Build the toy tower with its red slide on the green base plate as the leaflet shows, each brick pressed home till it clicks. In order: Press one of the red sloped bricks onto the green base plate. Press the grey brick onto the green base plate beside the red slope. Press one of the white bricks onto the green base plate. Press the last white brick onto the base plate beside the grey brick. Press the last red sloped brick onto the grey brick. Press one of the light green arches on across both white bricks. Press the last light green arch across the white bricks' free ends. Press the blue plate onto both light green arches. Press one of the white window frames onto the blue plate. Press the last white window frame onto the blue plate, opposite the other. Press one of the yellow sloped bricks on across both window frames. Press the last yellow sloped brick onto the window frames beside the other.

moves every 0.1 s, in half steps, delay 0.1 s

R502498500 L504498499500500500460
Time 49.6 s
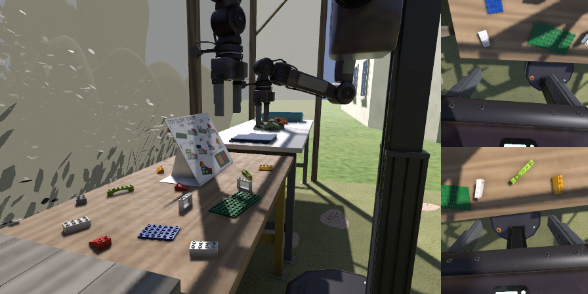C511 R544531526500600500539500592110e630501543 L507514423500600500539500592110e557428373

L509508498500500500460e502510498
L516524491500498500460e513532495
R504500501 L524546480500496500500e531550490
L533566470500494500460e539544488
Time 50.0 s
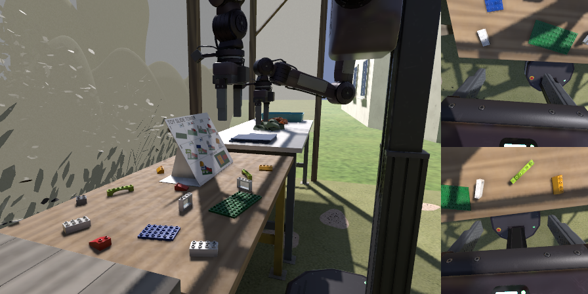C511 R544531526500600500539500592110e630501543 L510520421501600500537500593082e561435372

L540582465500494502472e544528486
L545596460500494502500e547528489
L548604457500494502500e552542494
L548608457500494500500e549546498
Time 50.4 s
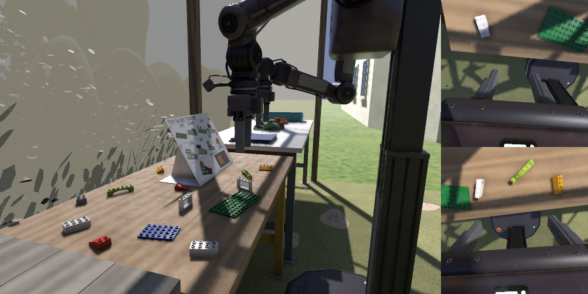C511 R544531526500600500539500592110e630501543 L517537413500600500533500594054e569440370

L548606457500494500500e543538501
L547604459500496502500
L544598462500496502500
L537586467500494502500
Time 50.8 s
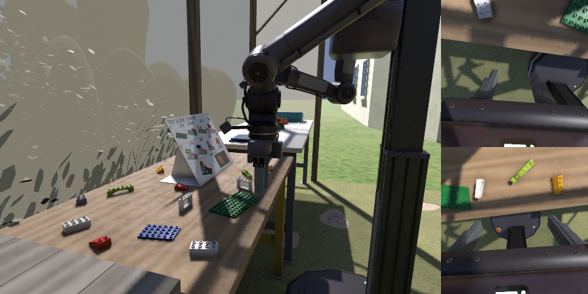C511 R544531526500600500539500592110e630501543 L527562403500600500530500595054e579449370

L530570475
L522554484500496500500
L514534493
L507516497
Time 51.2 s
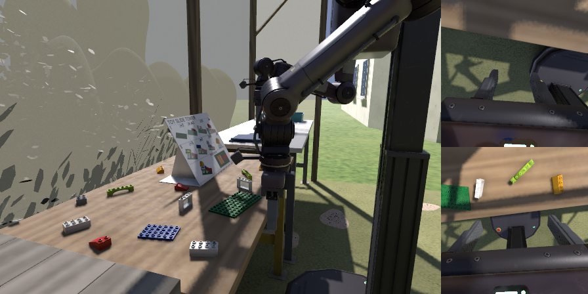C511 R544531526500600500539500592110e630501543 L533577398500600500526500596054e584458372

L502506498
hold
hold
L502496502
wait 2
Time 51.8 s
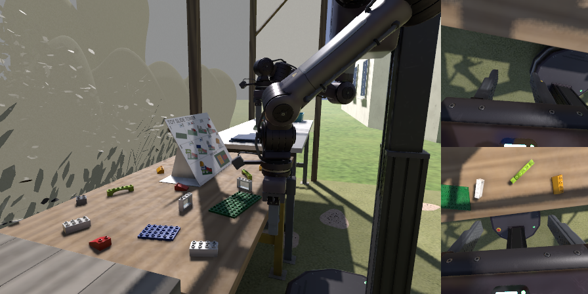C511 R544531526500600500539500592110e630501543 L533578398500600500526500596054e584459373

L504496503
hold
L504496501
hold
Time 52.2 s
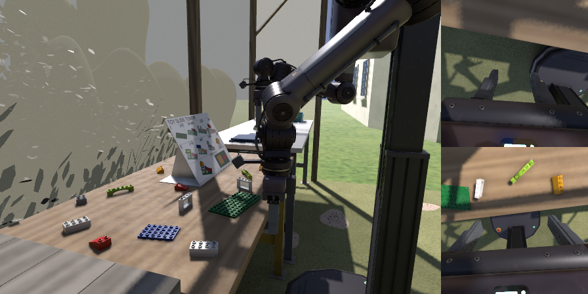C511 R544531526500600500539500592110e630501543 L533578398500600500526500596054e584458373

hold
hold
B503504497
B508512491
B515521485
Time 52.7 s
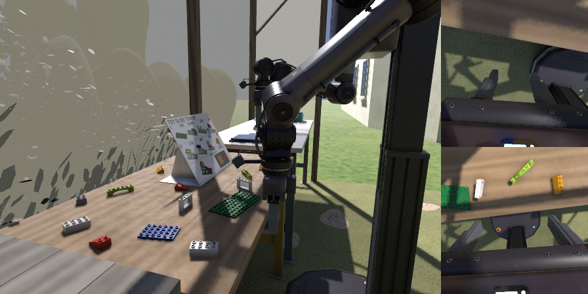C511 R544531526500600500539500592110e628501542 L532577398500600500527500596054e580458372

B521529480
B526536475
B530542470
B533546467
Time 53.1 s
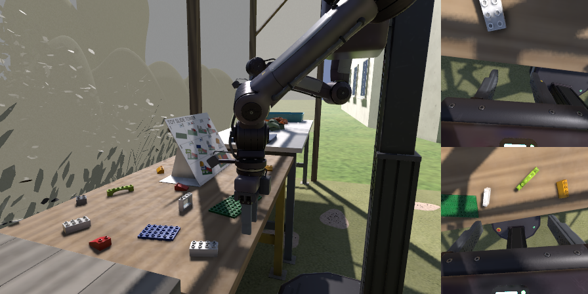C511 R534531523500600500545500590110e620501535 L515578396500600500532500595054e564458368

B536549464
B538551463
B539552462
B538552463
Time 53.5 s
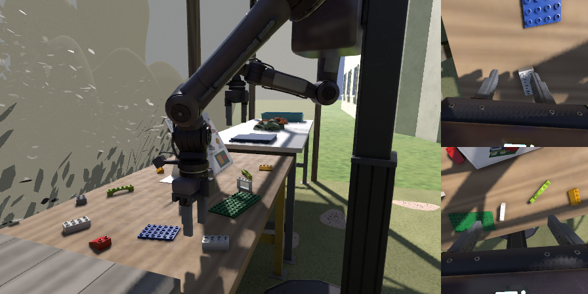C511 R515531520500600500554500584110e602501522 L482578396500600500542500591054e528458362

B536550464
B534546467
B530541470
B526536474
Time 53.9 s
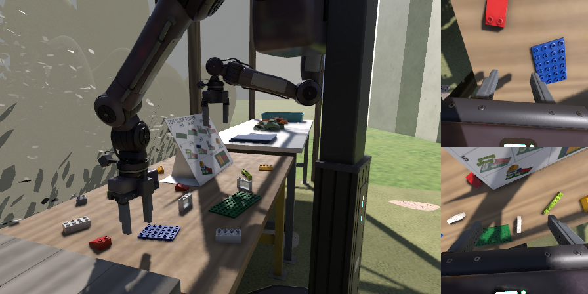C511 R495531519501600500563500578110e583501511 L449578399500600500552500585054e491458360

B521529479
B515521485
B509513490
hold
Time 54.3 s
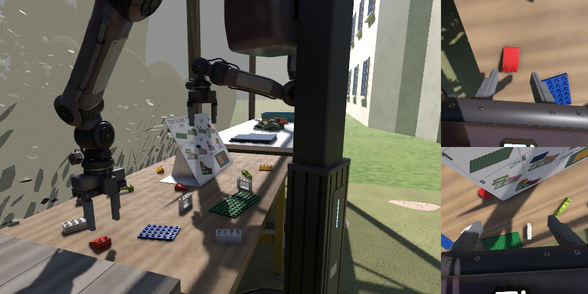C511 R484531519501600500568500573110e571501506 L429578403500600500558500582054e469458361

hold
hold
hold
hold
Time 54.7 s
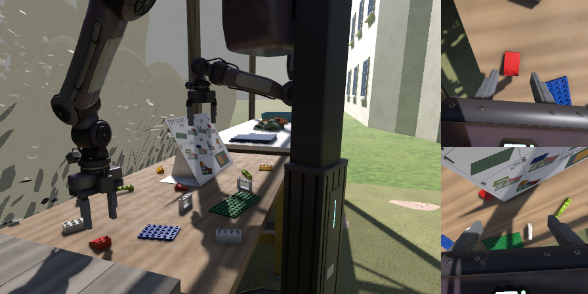C511 R484531520500600500569500573110e570501506 L429577403500600500558500581054e467458362

hold
hold
hold
hold
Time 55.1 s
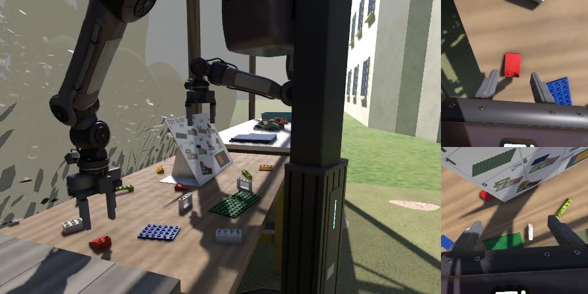C511 R483531519500600500569500573110e569501506 L428578403500600500558500581054e467458362

hold
L501512496
L499528494500498500493
L501536494
